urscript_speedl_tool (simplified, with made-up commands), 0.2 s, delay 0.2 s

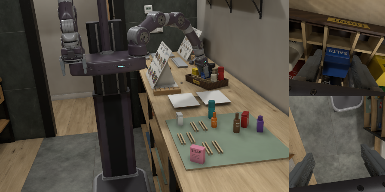R -374 389 1482, 0 100 0, 99 0 13, 94. L 382 630 2104, 22 97 11, -44 0 90, 60. Base. Camera 705, -2 34 94, 100 7 0

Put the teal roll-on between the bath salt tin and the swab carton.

right: speedl(in_tool([0.000, 0.000, 0.000, 0.00, 0.00, 0.00]), a=5)
right: rq_move(0)
left: speedl(in_tool([-0.016, -0.065, -0.149, 0.02, 0.01, 0.07]), a=5)
left: rq_move(93)
set_base([0.000, 0.000, 0.00])
